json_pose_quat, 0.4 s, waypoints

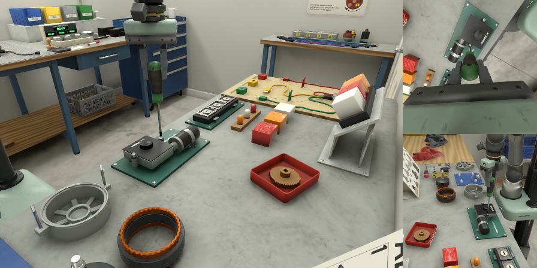R 332 416 230, 0 0 -100, -81 -58 0, 31. Base. Camera 784 -44 415, -50 72 -48, 82 57 0
{"arm": {"position": [0.332, 0.416, 0.230], "rotation": [0.000, 0.889, -0.457, 0.000], "gripper": 0.031}, "base": [0.000, 0.000, 0.000]}

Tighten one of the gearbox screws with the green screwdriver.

{"arm": {"position": [0.333, 0.418, 0.229], "rotation": [0.000, 0.993, -0.121, 0.000], "gripper": 0.022}}
